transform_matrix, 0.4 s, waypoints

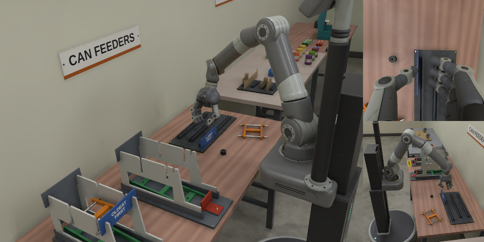R 569 -107 953, 11 27 -96, 99 2 12, 28, tips 0 -27 175, 30 25 178, 0 25 178, -30 24 177. Base. Camera -256 1161 1748, 54 -70 -46, -81 -58 -7
matrix: -0.055 0.993 0.106 0.569 0.962 0.025 0.271 -0.107 0.266 0.117 -0.957 0.953; gripper: 0.028; thumb: 0.000 -0.027 0.175; index: 0.030 0.025 0.178; middle: 0.000 0.025 0.178; ring: -0.030 0.024 0.177
base: 0.000 0.000 0.000

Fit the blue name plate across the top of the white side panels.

matrix: -0.055 0.993 0.104 0.562 0.964 0.025 0.266 -0.136 0.262 0.115 -0.958 0.920
